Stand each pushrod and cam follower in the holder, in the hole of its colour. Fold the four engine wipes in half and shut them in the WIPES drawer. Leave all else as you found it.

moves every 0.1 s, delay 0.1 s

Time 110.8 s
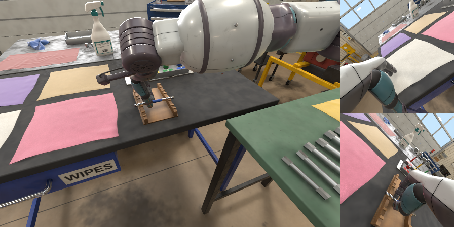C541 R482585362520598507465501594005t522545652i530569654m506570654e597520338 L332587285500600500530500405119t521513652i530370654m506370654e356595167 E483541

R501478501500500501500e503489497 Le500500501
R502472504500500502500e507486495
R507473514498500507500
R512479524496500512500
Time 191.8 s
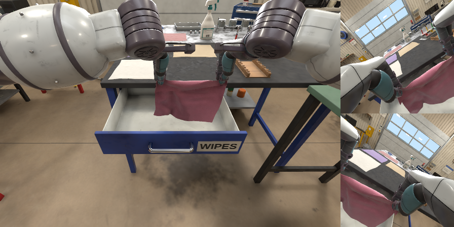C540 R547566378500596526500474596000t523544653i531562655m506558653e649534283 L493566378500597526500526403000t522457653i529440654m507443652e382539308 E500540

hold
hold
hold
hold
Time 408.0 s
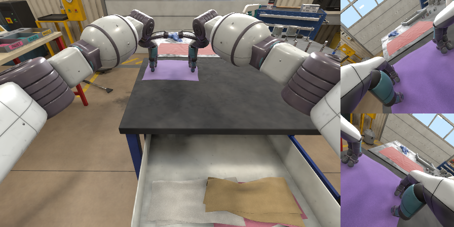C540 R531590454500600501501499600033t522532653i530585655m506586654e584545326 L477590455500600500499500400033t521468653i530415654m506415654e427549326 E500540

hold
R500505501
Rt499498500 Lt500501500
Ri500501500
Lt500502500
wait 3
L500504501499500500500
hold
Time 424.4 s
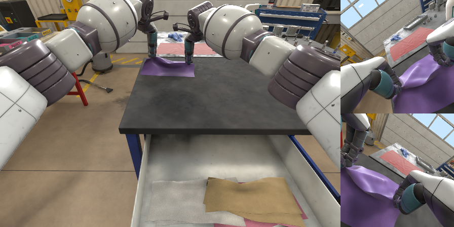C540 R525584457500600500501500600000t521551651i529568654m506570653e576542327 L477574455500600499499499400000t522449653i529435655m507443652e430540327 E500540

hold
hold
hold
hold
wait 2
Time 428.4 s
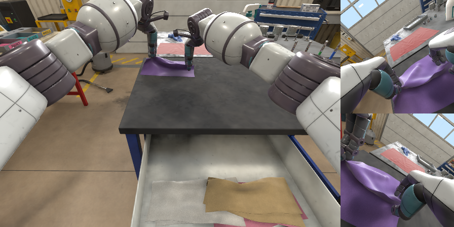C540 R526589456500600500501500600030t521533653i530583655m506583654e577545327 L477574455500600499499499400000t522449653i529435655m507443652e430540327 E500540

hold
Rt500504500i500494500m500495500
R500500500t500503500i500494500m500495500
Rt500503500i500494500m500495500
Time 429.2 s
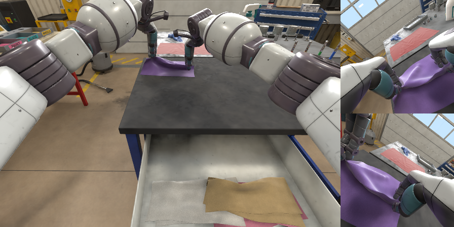C540 R526589456500600500501500600008t522542653i530569655m506571654e577545327 L477574455500600499499499400000t522449653i529435655m507443652e430540327 E500540

Rt500504500i500493499m500495500
Rt500504500i500494499m500495500
Rt500505500m500495500
Rt500504500m500494500
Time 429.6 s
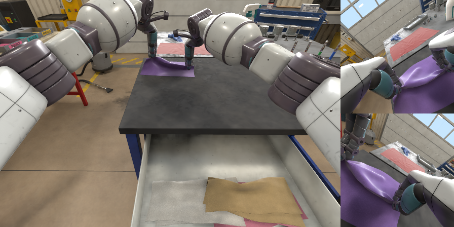C540 R526589456500600500501500600002t522543654i530564655m506567655e577545327 L477574455500600499499499400000t522449653i529435655m507443652e430540327 E500540

Rt500505499m500498499
Rt500510497i500493497m500497498
Rt501514496i499490497m500496498
hold
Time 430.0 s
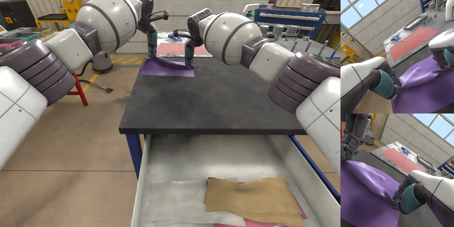C540 R526589456500600500501500600000t521544654i530564655m506565655e577545327 L477574455500600499499499400000t522449653i529435655m507443652e430540327 E500540

hold
Rm501496498
hold
R500499500
R500497500
R500495500
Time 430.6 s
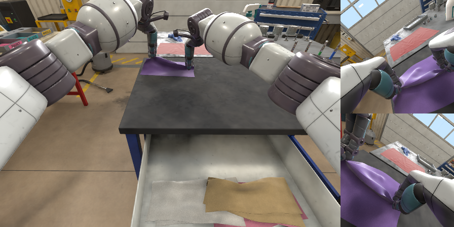C540 R526589456500600500501500600000t521544654i529564655m506564655e577545327 L477574455500600499499499400000t522449653i529435655m507443652e430540327 E500540

R500494500
R500492500
R500491500
R501491500
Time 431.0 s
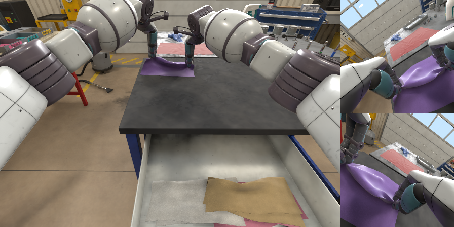C540 R526586456500600500501500600000t521544654i529564655m506564655e577544327 L477574455500600499499499400000t522449653i529435655m507443652e430540327 E500540

R501492500
R501492500
R501493500
hold
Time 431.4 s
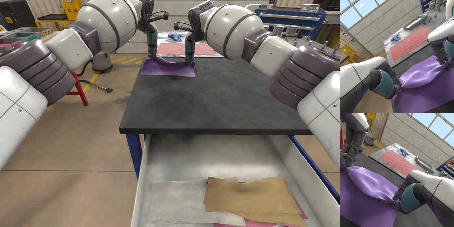C540 R526582456500600500501500600000t521544654i529564655m506564655e577542327 L477574455500600499499499400000t522449653i529435655m507443652e430540327 E500540

hold
hold
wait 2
R500498500
R500497500 L500499500
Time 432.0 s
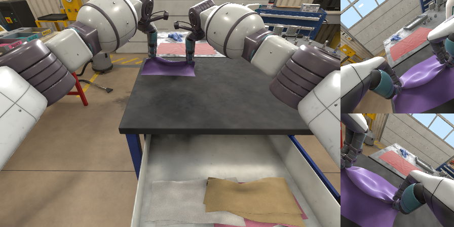C540 R526582456500600500501500600000t521544654i529564655m506564655e577542327 L477574455500600499499499400000t522449653i529435655m507443652e430540327 E500540

R500494500 L500497500
R500491499 L500496500
R501488499 L500495500
R501487499 L500495500501500500500
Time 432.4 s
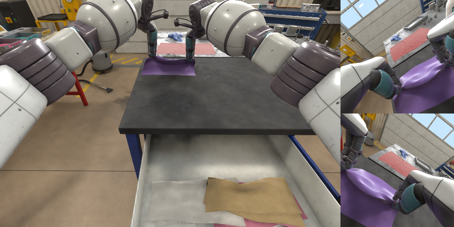C540 R526579456500600501501499600000t521544654i529564655m506564655e577541327 L477573455500600499499499400000t522449653i529435655m507443652e430540327 E500540

R501487499e500489501 L500494500
R501487499 L499494500
R501485499 L500493500
R501486499 L500492500
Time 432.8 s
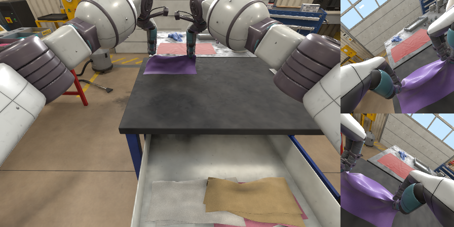C540 R527573456500600501501499600000t521544654i529564655m506564655e577537327 L477570455500600500499500400000t522448652i529436654m507442653e430539327 E500540

R501485499 L500490499i500509497
R500485499 L500489499
R500484497 L500488498t501492497i500508497m500497500
R501484495 L501487497t500493498i499507497
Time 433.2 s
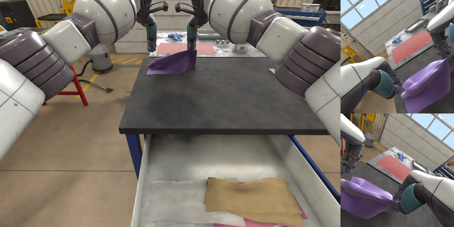C540 R527566455500600500501500600000t521544654i529564655m506564655e577534327 L477566455500600500499500400000t522448652i530435655m507442653e431536327 E500540

R502484493 L501486494t500492497i499508497
R503484491 L502485491t500495499i500505498m499497501
R503484488 L502486488t500499500i500503499m499496502
R502486486 L502487486t500500499i500503499
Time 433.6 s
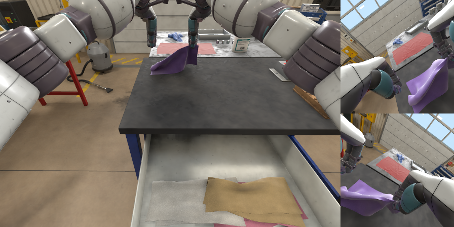C540 R528559452500600501501499600000t521544654i529564655m506564655e580531326 L478559452500600500499500400000t522448652i530435655m506440653e429534326 E500540

R503490480 L503490481t500500499i500502499e481497496
R503494475e529499492 L503493475
R504496471 L502496471i500502499
R503496470 L502497470
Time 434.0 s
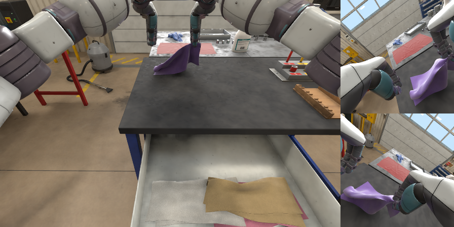C540 R529555441500600501501499600000t521544654i529564655m506564655e594531322 L479555441500600501499501400000t521450652i530435655m506436654e417535324 E500540

R502497470 L502497469
R502498470 L503498469
R503498469e523502490 L502499470
R502499469e523500489 L502499470
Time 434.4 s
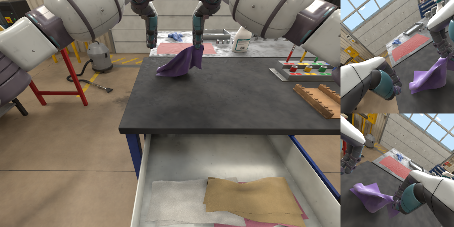C540 R530554429500600502501498600000t521544654i529564655m506564655e603533319 L480554429500600501499501400000t521450652i530435655m506436654e409537321 E500540

R501500469e521500490 L501500469
R501502469 L501502469
R501501470 L500501470e483501492
R501501470 L501501469e484500492
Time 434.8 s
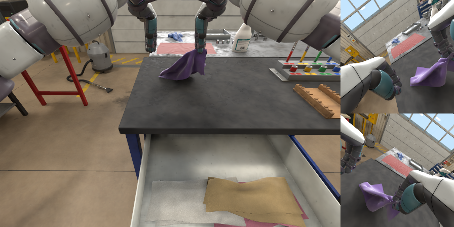C540 R531554415500600502501498600000t521544654i529564655m506564655e613533314 L481554416500600501499501400000t521450652i530435655m506436654e401539318 E500540

R501501470 L501501469e484502492
R501501471 L501502471
R500501475 L501501475t500498500
R500501480 L500501480
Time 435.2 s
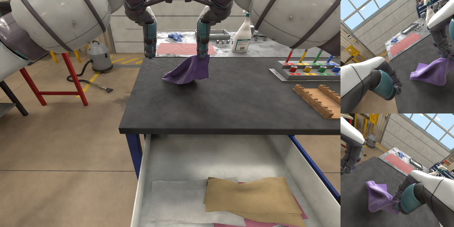C540 R532555401500600501501499600000t521544654i529564655m506564655e622535309 L482555402500600501499501400000t521450652i530435655m506436654e392541314 E500540

R500501487 L500501487
R500500493 L500500494i500503499
L501500498t501498499
R500500500499500500500
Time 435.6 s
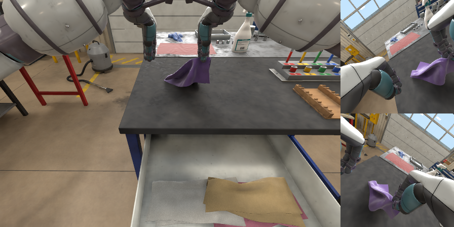C540 R532555398500600501501499600000t521544654i529564655m506564655e623535308 L482555398500600500499500400000t521449653i530435655m506436654e391542313 E500540

R500500500
Lm500501500
hold
hold
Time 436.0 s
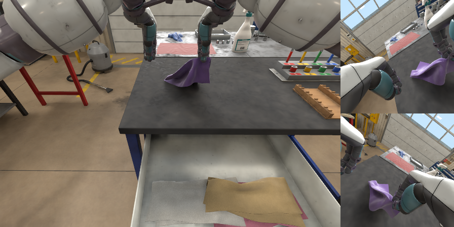C540 R532555397500600500501500600000t521544654i529564655m506564655e623535308 L482555398500600500499500400000t521450652i531435655m506437654e391542313 E500540

hold
hold
hold
R502500501 Lt501498500m500499500
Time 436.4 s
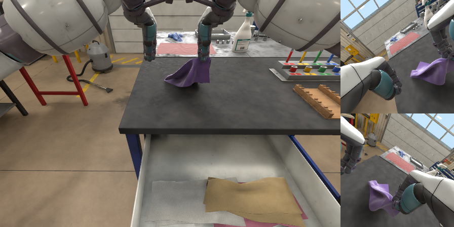C540 R532555398500600500501500600000t521544654i529564655m506564655e623535308 L482555398500600500499500400000t521450652i531435655m506437654e391542313 E500540

R504501503 L502500501t501504501i500496501m500494501
R509504506 L504501503t500515501i500490500m500483500
R513506508 L507502505t501518500i500480500m500477501
R517507510 L508503505t500519500i499483500m500483499
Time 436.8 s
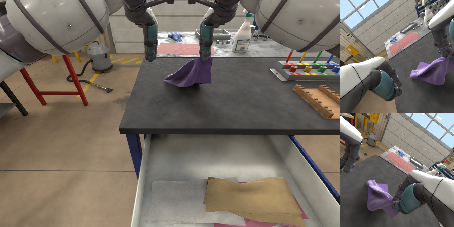C540 R534556399500600500501500600000t521544654i529564655m506564655e624536308 L483555399500600500499500400008t521457653i530430655m505427655e392542313 E500540

R518508511e507501495 L509502506i499485500m500489500
R518508512 L508502506
R518508512 L509502506
R518509511 L509503506i500499500
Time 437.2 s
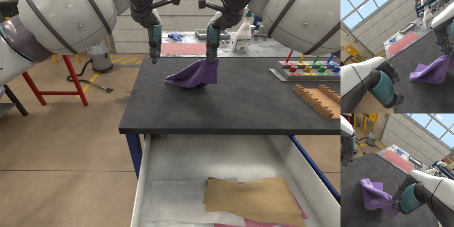C540 R542559404500600500501500600000t521544654i529564655m506564655e627537306 L487556401500600500499500400039t521472653i530412655m505412655e395542315 E500540

R519509511 L510503507
R519509511 L511504507
R518510509 L512504507e511498505
R519511508 L512504507e511496505
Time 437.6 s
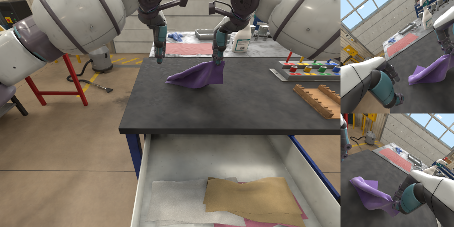C540 R551564410500600500501500600000t521544654i529564655m506564655e630540303 L492558405500600500499500400041t521473653i530412655m505412655e401542318 E500540

R519511509 L512503506
R518511509 L513503507
R518511509 L512504507
R518511508e506502495 L512504507
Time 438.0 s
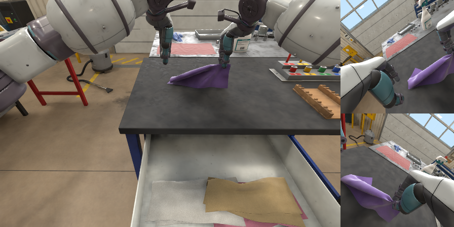C540 R558568413500600500501500600000t521544654i529564655m506564655e631542302 L497559407500600500499500400041t521473653i530412655m505412655e405541320 E500540

R519511508e506501495 L513504507
R519509507 L513504507
R518510505 L513504507
R517510503 L513504506
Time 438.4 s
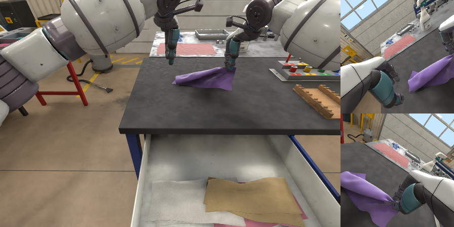C540 R567573417500600500501500600000t521544654i529564655m506564655e634544299 L503561411500600500499500400041t521473653i530412655m505412655e412542322 E500540

R517509502 L512504506
R517508502 L513504506
R517508502 L513504506
R516509502 L513505506
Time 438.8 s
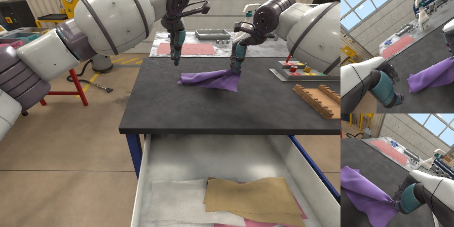C540 R575577418500600500501500600000t521544654i529564655m506564655e637546297 L509563414500600500499500400041t521473653i530412655m505412655e418542324 E500540

R516508502 L512505506
R514506501 L511504505
R511505501e505499495 L509502504
R507504501 L505501503
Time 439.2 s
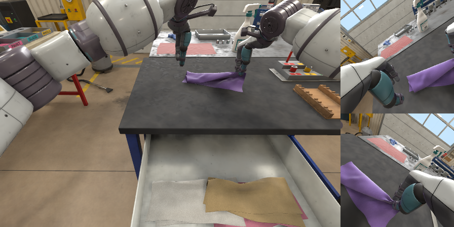C540 R581580418500600500501500600000t521544654i529564655m506564655e639547294 L513565416500600500499500400041t521473653i530412655m505412655e423543325 E500540

R504502500 L502501501
L501501500
hold
hold
hold
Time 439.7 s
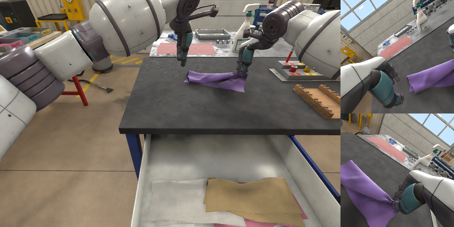C540 R582581418500600500501500600000t521544654i529564655m506564655e640547294 L514565416500600500499500400041t521473653i530412655m505412655e423543325 E500540

L500502500
L501505500499500501500e501498500
L502510499497500501500e504499501
L503514498495500500500
L503518498494500500500
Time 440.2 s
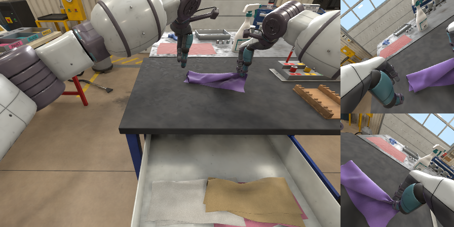C540 R582581418500600500501500600000t521544654i529564655m506564655e640547294 L514567416499600498499498400041t521473653i530412655m505412655e424543326 E500540

L503520498493500500500
L503521498493500500500
L503521498494500500500
L504521498495500500500
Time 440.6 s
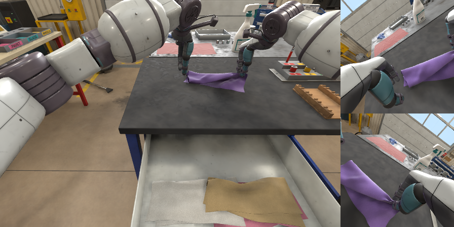C540 R582581418500600500501500600000t521544654i529564655m506564655e640547294 L516576415500599488499488401041t521473653i530412655m505412655e427546326 E500540

L504521499497500500500
L503517499e501505500
L501513500
L500508500
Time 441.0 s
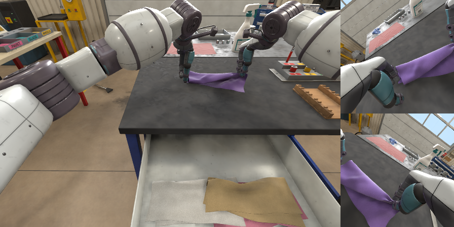C540 R582581418500600500501500600000t521544654i529564655m506564655e640547294 L517585414499599483499483402041t521473653i530412655m505412655e429550326 E500540

L500506500
hold
hold
hold
